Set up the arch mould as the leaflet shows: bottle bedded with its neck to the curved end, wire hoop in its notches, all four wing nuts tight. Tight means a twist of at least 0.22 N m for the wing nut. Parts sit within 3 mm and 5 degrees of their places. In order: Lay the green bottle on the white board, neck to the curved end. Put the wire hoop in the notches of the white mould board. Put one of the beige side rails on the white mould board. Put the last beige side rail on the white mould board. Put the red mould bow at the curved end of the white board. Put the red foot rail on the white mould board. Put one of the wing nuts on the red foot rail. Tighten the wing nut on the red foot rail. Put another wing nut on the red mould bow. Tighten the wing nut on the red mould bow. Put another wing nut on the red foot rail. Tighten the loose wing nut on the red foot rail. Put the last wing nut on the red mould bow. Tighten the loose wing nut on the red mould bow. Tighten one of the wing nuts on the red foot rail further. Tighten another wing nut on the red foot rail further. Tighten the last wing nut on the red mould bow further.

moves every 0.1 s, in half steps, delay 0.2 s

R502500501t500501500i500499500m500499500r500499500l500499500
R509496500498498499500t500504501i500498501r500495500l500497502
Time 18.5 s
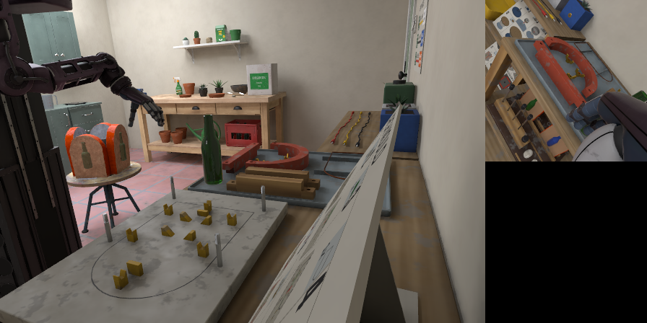C517 R422537495500600500600500494081t513490603i518589604m503590605r489590602l476588586e366495436

R521488498496494498500t500517504i500491503m500495501
R541480492489484495500t500509502i500495501m500498500e521502503
R564474485481474489500t500516502i500491502m500496500
R579478476472462483500t501520500i500490501m500495500e564510474
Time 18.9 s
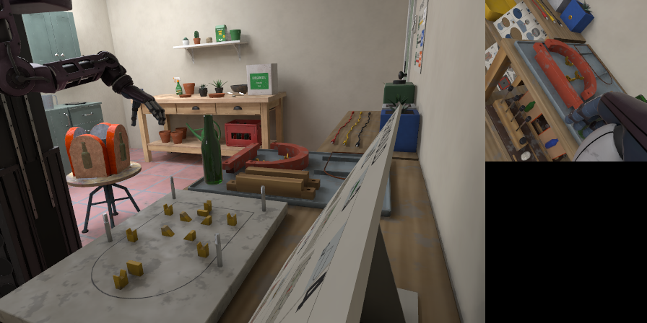C517 R424536495501600499600499496074t512498606i518584606m503587606r490585602l476585587e367495436

R582490464467452481500t500493498i500503499m500500499e585512448
R574504456462446477500t500484498m500501500e562508440
R564512454461442474500e539504436
R551518455463440470500i500504499
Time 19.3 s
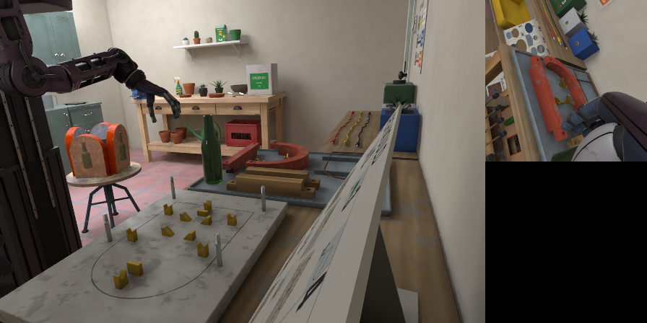C517 R439532489514597482597490524061t513507606i518579607m503584605r489585602l476585588e378497432

R538522454464440468500m500499500
R527526453465440467500i500501500
R524528451465440467500
R522530451467440466500
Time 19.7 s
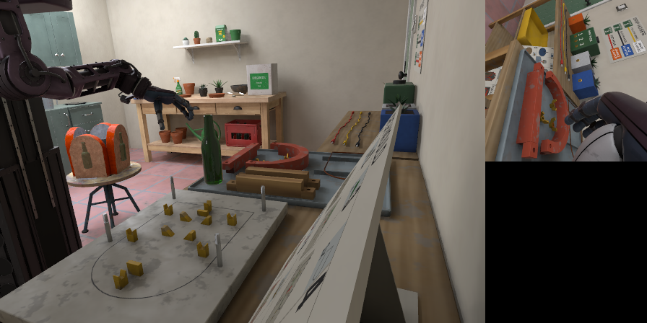C517 R450536479547583470573483567078t513494605i518585605m503585605r489585602l476585588e387497414

R519532452470442465500
R515536452471440461500
R510542454474440460500e520474435
R509548456475442463500e520476450
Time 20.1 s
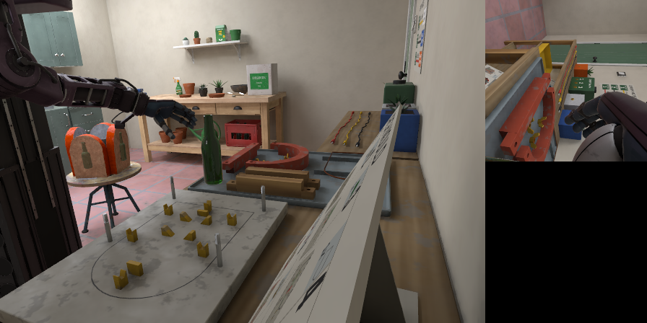C517 R454540471572565477542486590078t513494604i518585605m503584605r489585602l476585588e391494401

R509550460478448466500e529480469
R512548468482458472500e538484484
R516538479487466479500e544486495
R517524490493480486500
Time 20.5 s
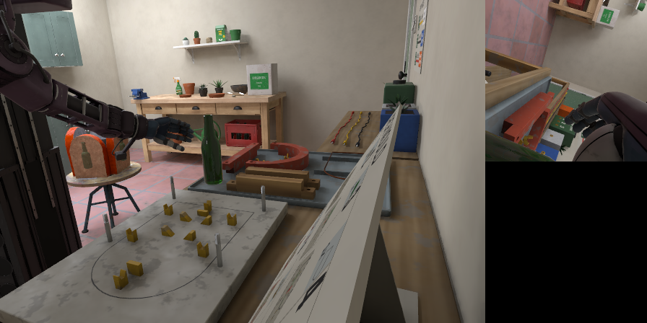C517 R457549463591542499504495600078t513494604i518585605m503584605r489585602l476585588e395490392

R516514498
R510506502499498497500
hold
hold
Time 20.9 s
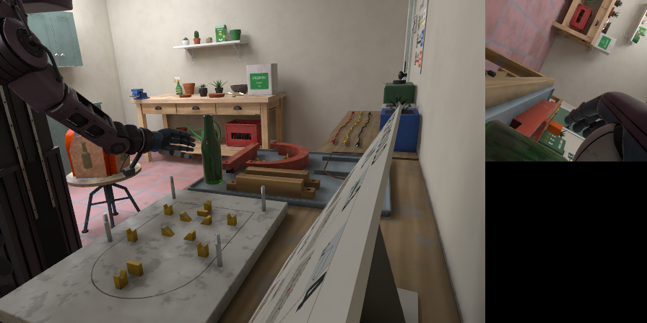C517 R460553461594534508491500600078t513494604i518585605m503584605r489585602l476585588e402488392

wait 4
R500500504
hold
hold
hold
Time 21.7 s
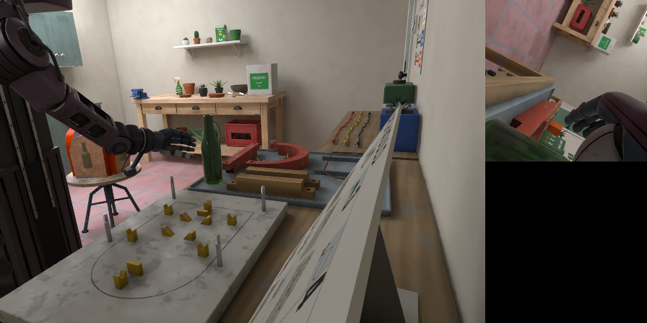C517 R460553461594534508491500600078t513494604i518585605m503584605r489585602l476585588e402488392

R506502501t500502500i500499500r500497500l500498501
R514506502t500509502i500495501m500498500
R529510504t500503500i500497500m500497500
R541514505500498500500t500510501i500495501m500497500
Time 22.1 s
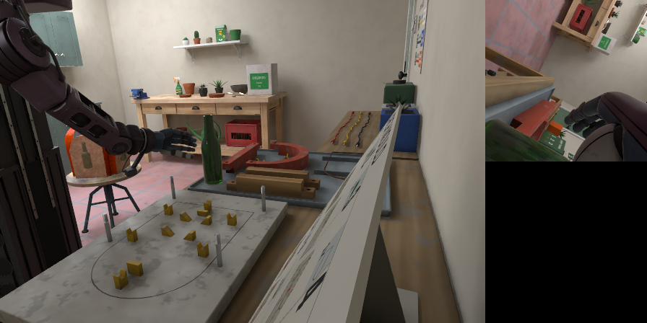C517 R461553461594534508491500600076t513495605i518584605m503584605r490583602l476584588e403488393

R548516506t500498499i500501499m500499500
R548516506t500507501i500496501m500497500
R537514506t500495499i500502499m500501500
R524508504m500501500
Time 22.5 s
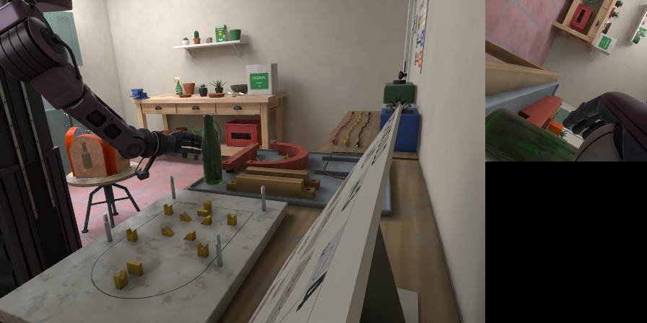C517 R469556462594534509490500600067t513501605i518580606m503582605r490582602l476583588e408488398

Rm500501500
hold
R499500502
hold
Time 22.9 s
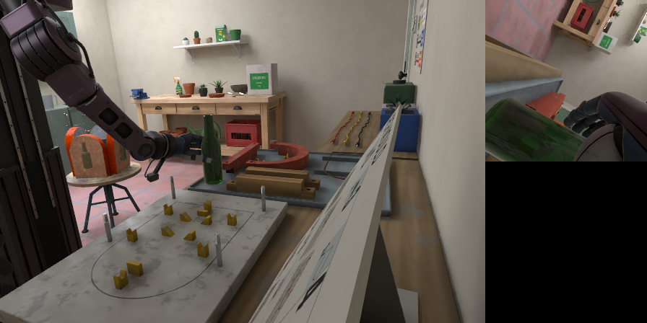C517 R473557462594534509490500600071t513498605i518582605m503582605r490582602l476583588e412487403

hold
Rt500511500i500487500m500488500r500488500l501492503
hold
Rt500511500i500488500m500488500r500489500l500492503
Rt500503500m500495500l500492501
Rt500505500m500499500r500494500l500492500
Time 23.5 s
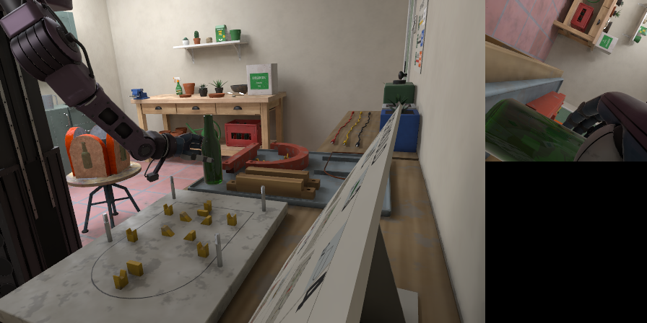C517 R473557462594534509490500600052t513506605i518571605m503571605r490572602l477576591e412487403

Rt501520497i500490499m500496499r500496500
Rt502535492i499483497m500492498r500496499
Rt503538490i499481497m500491498r500495499
R499500502t503536490i499480496m500489497l500497500
Rt502531493i500482497m500490498r500496500l500496500
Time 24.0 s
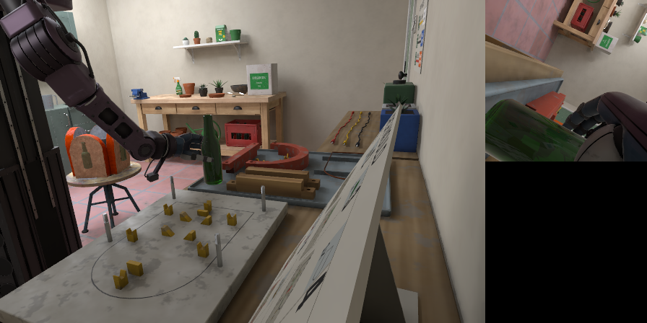C517 R473557462594534509490500600048t513509605i518569605m503570605r489569602l477568591e412487403

Rt501525495i500485498m501492499l500497500
Rt501520497i500488499m501494499r501497500
Rt500515498i500491499m501495499r501498500
Rt500511499i500493500m500496500
Rt500509500i500494500m500497500r500499500
Rt500511499
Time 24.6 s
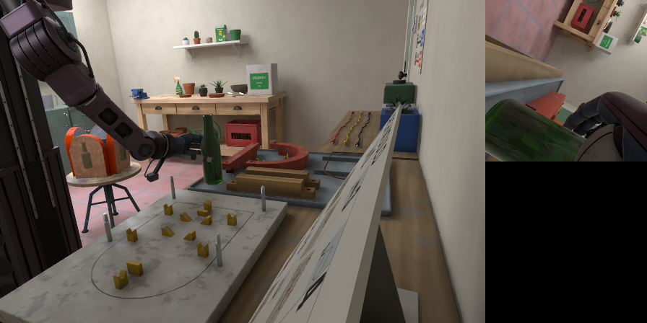C517 R473557462594534509490500600049t513507605i518568605m503569606r490569602l477566591e412487403

R499496502t500517498i500492499m500496499r500498500
R499486502t501524496i500488498m500494498
R501470498501502503500t501527495i500486498m500492498r500497499
R501452494503506503500t500526495l500498500
R497446483508512508500t499523496i500487498m500494499
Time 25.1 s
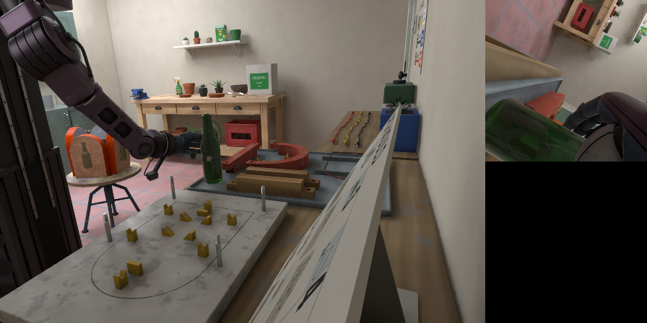C517 R473556462594534509490500600048t514508605i518568605m503569605r489568602l477566591e412487402

R494454469515522515500t499521497i499488499
R493470451523532523500t498518498i499489499m501495499r500498500
R495484438529540528500t498517498i500490499
R496492430532546532500t498516498i500491499l501499500
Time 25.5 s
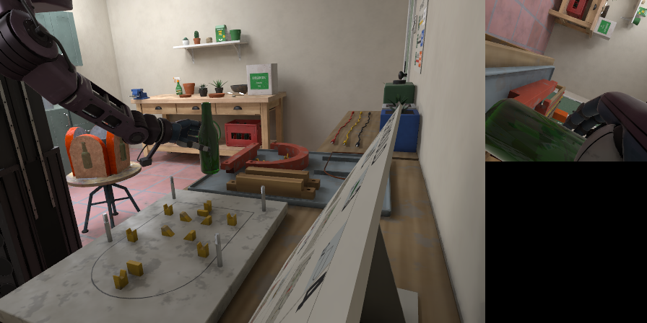C517 R472547456590543500504491599048t514508605i517568605m503569605r489568602l477565591e405486390

R495496428534548533500m500496499
R493498427534548531500
R494498425534548531500t498517498
R494498425535548529500e479484464
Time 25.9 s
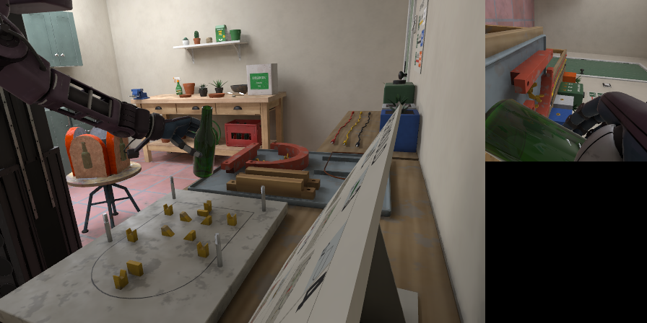C517 R471547443578561487534476591048t514508605i518568605m503569605r489568602l478565591e399485384

R497498424537550530500t498518498i500490499
R497498424538550528500m500495500
R497498422538548528500t498518498
R496498421538548528500
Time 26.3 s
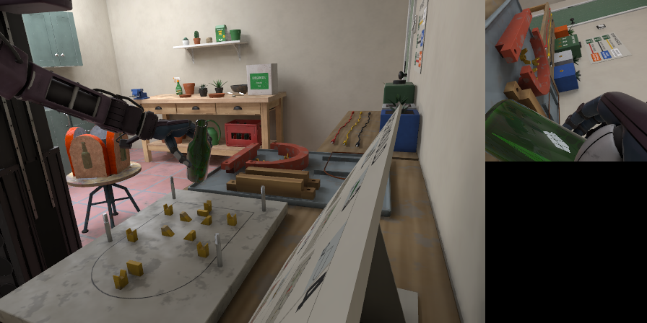C517 R470547428558579482566467568048t513508605i518568605m503569605r489568602l477566591e394483378

R496498421539548526500
R496498421540548524500
R494500421540548524500e491470465
R494500421542548523500e496468465
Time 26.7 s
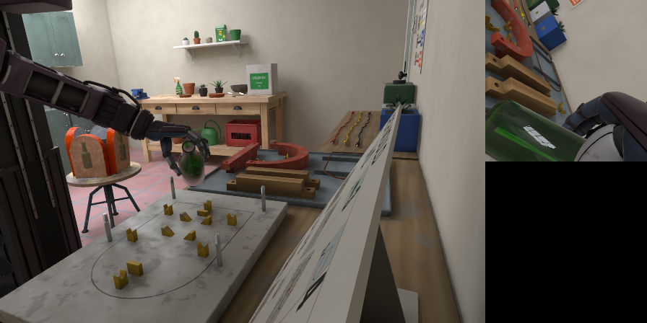C517 R469548413537592489589468533048t513508605i518568605m503568606r489568602l477566591e391479371

R495500419542548523500t499520498m501495499l499499501
R495500419541548521500t499521497
R494500421541548521500
R493506427538544519500t500522497i500489499l501500500
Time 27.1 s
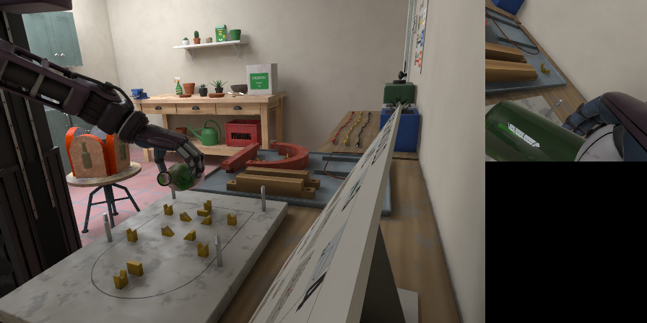C517 R467548396520598509598481491048t512508605i518568605m504569606r489568602l477566592e389471364

R494514436535538515500t500521497i500490499
R495524452526528511500t500519498
R498532471515518507500i499491499
R499532487507510503500t501518498l499500500
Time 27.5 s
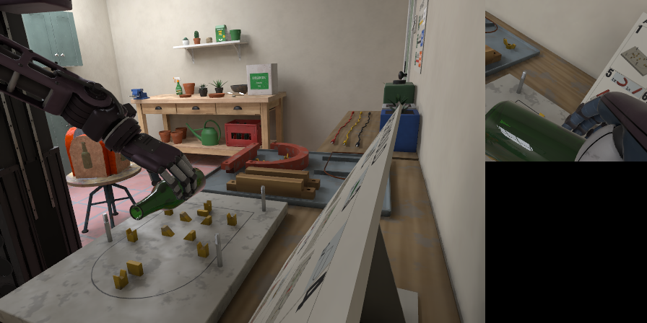C517 R466550384514595527594496465048t512508605i518568605m504569606r489569602l477567592e389468361

R499526497502504501500t501520498i499490499r501498500
R497516501t501522497i500489499
Rl500499500
R499500502t501520497l501499500
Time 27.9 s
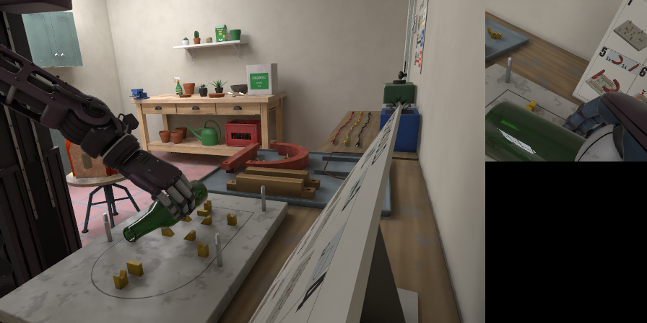C517 R466556381514594531591500459048t512508605i517568605m504569606r490569602l477567592e390471363

Ri499490499
Rt501519498r500498500
Rt501518498m500495499
hold
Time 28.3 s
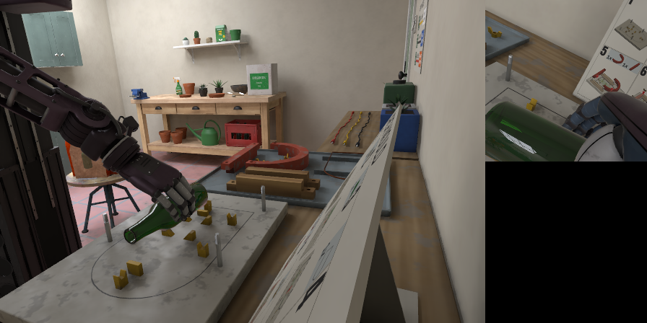C517 R466557381514594530591500459048t512508605i517568606m504569606r490569602l477567592e390471364

R499500502
R502504501503500497500
R504512502506500496500
R504520502508500497500
R502524501505500498500
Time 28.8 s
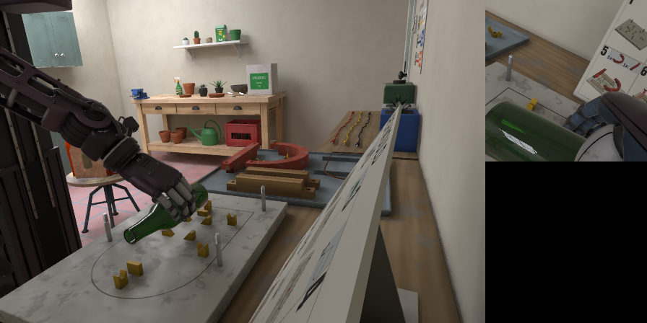C517 R466557381514594531591500459048t512508605i517568606m503569606r490569602l477567592e390472364

R502524501
R499520502
R498514504500500500500
hold
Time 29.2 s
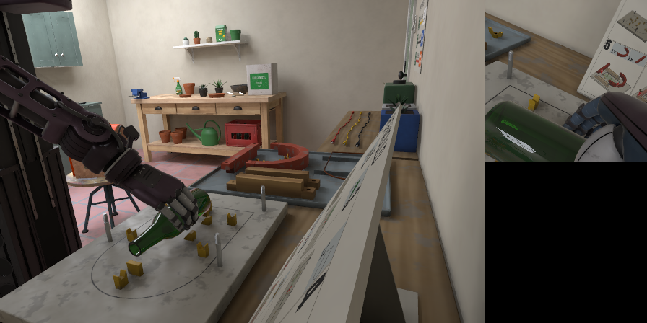C517 R467562381516592535591500459048t512508605i517568606m503569606r490569602l477567592e391475367

R499502502
hold
hold
Rt502518498i500490499
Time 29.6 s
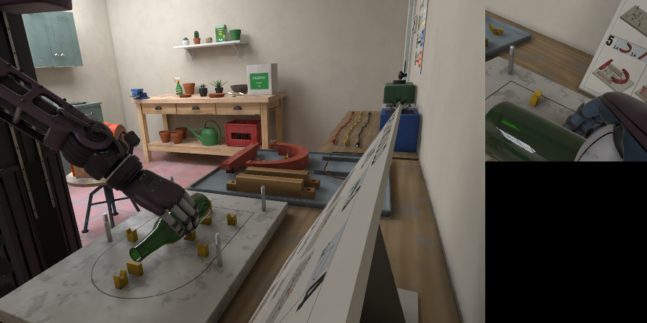C517 R466564382516592535591500459048t512508605i517568606m503569606r490569602l477567592e391477369

Rt501514499i500493499m500496499
Rt500505500i500497500m500499500r500499500
Rt499499500i500501500m500501500r500501500l500501500
Rt499497500i500503500m500503500r500504500l500504500
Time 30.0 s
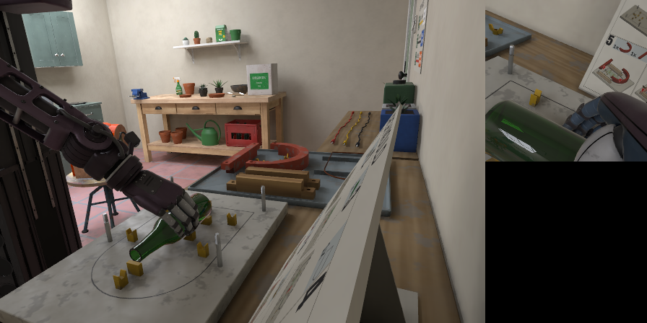C517 R466564382516592535591500459048t513508605i517568605m503569606r490569602l477567592e391477369

Rt500495500i500505500m500505500r500506500l500505500
Rt500492500i500509500m500509500r500510500l500511498
R499500502t500494500r500507500
Rt500497500
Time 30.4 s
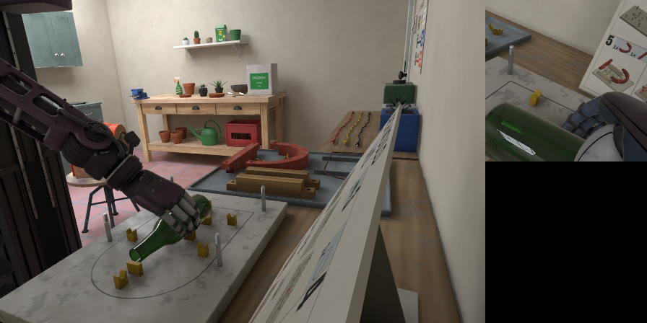C517 R466564382516592535591500459057t512504605i518572606m503573606r490573602l477571592e391477369

Rm500501500
Rt500501500l500501500
hold
hold
R499498502
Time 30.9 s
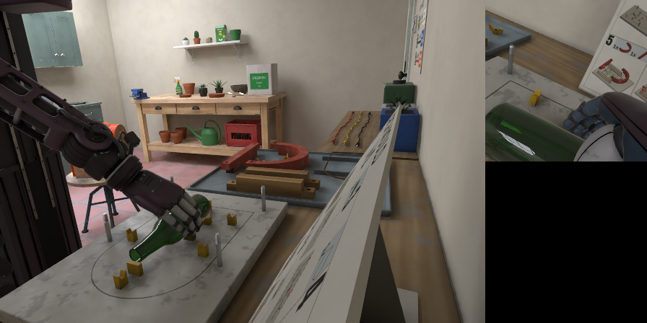C517 R466564382516592535591500459067t512499605i518579606m503579606r490579602l477580590e391477369

R499488502
R501474503
R504450506498498499500
R511430514496494500500
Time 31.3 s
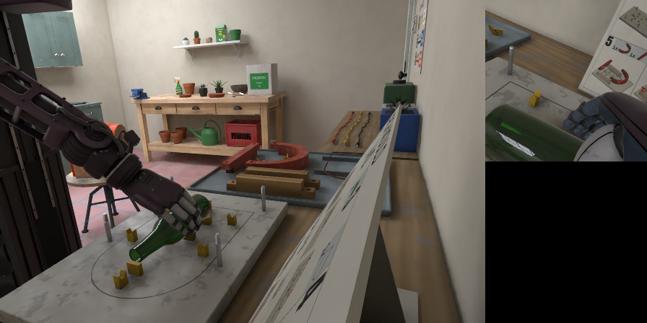C517 R466563382516592535591500459066t512500605i518579606m503579606r490579602l477580590e391476369

R525418533491486500500e522442455
R542414554488480503500
R561416575481472503500
R575418592479468504500
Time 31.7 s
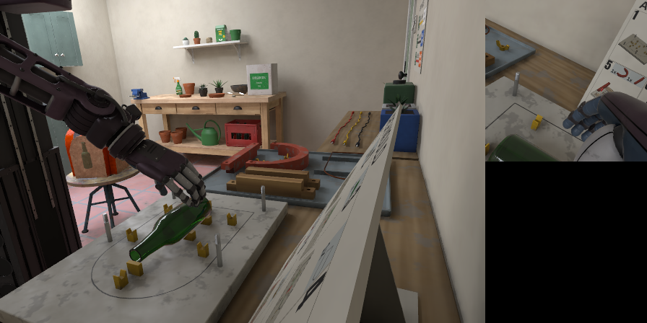C517 R471548387513594531594498466066t512500605i518579606m503579606r490579602l477579590e394466360

R582420602477466503500
R584420606476468505500
R583420605479470504500
R583418605481472503500
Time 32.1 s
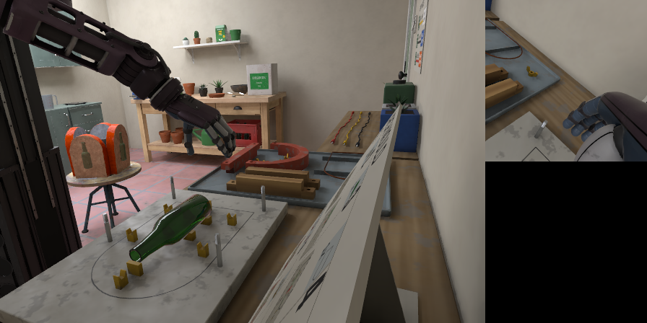C517 R483534402507598520599496484066t512500605i518579606m503579606r490579602l477579590e406461361

R583418603484474502500e598466559
R585420604486478502500
R583420603486482502500
R579422603488484501500
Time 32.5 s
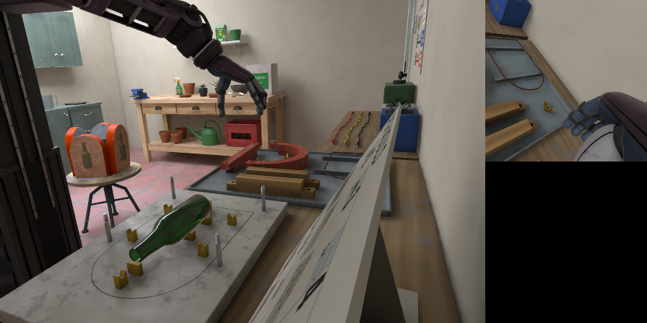C517 R499519421502600509600497503066t512500605i518579606m503579606r490579602l477579590e425457371

R572426594491488500500
R563436580493490501500
R546452560496494500500
R527470538
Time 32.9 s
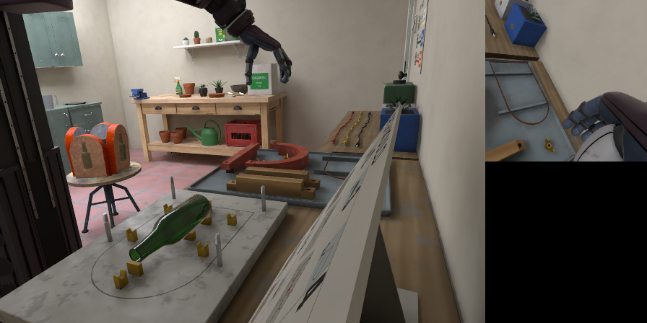C517 R514505440500600502599500513066t512500605i518579606m503579606r490579602l477579590e441450388

R512484518
hold
hold
hold
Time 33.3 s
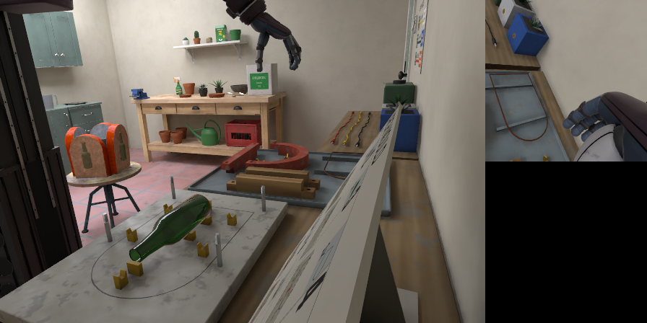C517 R519500446500600500599500515066t512500605i518579606m503579606r490579602l477579590e446446397

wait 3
R497498503
hold
hold
B501502499
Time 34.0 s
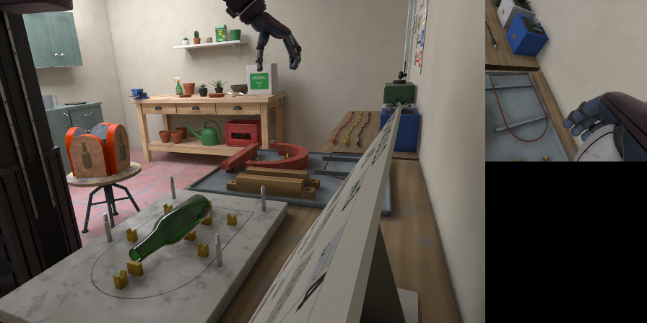C517 R519500446500600500599500515066t512500605i518579606m503579606r490579602l477579590e446446397

B503508496
B506517491
B509527485
B512536480
B515543476
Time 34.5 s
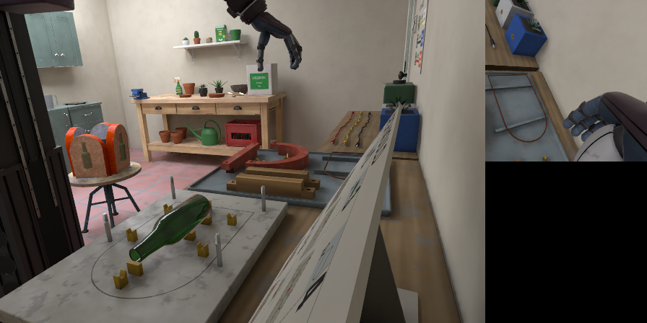C517 R520499447500600501599500514066t512500605i518579606m503579606r490579602l477579590e447446399

B518550473
B520556470
B522561467
B524564465
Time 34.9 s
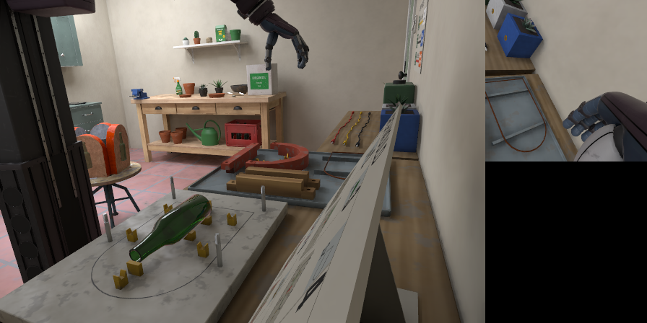C517 R526499454500600500600500507066t512500605i518579606m503579606r490579602l477579590e450446411

B525567463
B525568463
B524568463
B523565464
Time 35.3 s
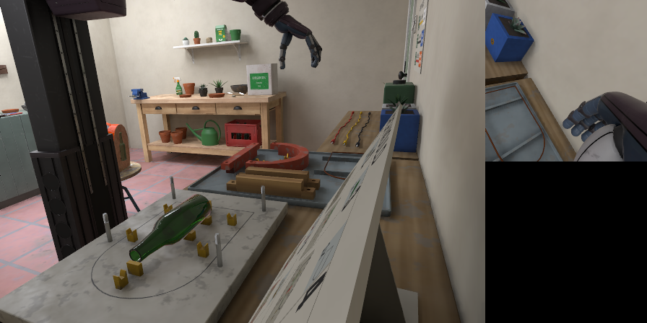C517 R536499463500600500600500497066t512500605i518579606m503579606r490579602l477579590e456446428

B523563465
B521559468
B520554471
B517547475
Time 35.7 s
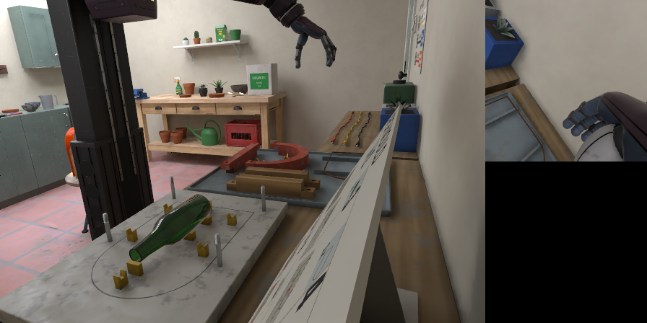C517 R548499472500600500599500487066t512500605i518579606m503579606r490579602l477579590e464446444

B514539479
B511532483
B508522487
B504513493
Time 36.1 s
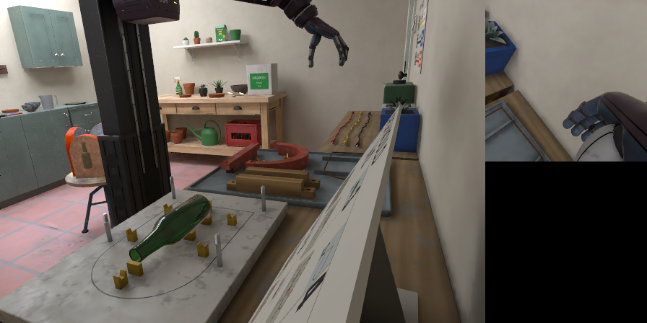C517 R557500477500600500598500479066t512500605i518579606m503579606r490579602l477579590e471446456

hold
hold
hold
hold
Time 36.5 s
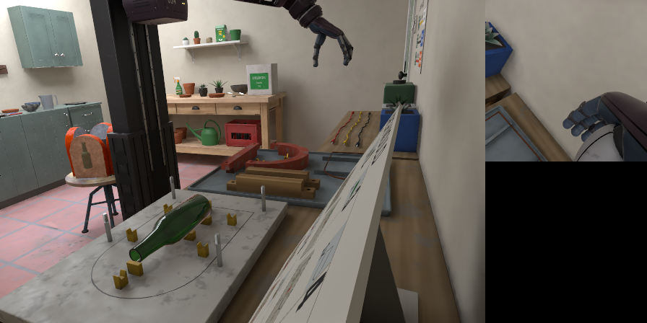C517 R560500479500600500597500477066t512500605i518579606m503579606r490579602l477579590e474446460

hold
hold
hold
hold
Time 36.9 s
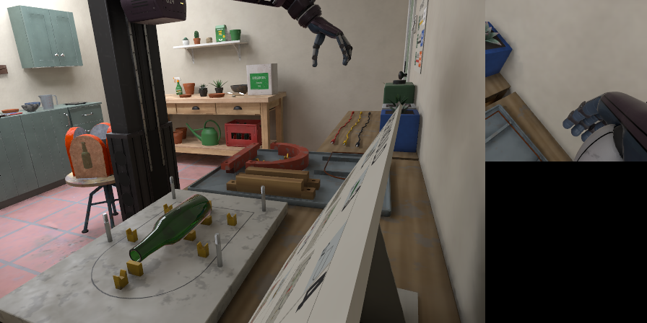C517 R560500478500600500597500477066t512500605i518579606m503579606r490579602l477579590e474446460

hold
hold
hold
R500500504
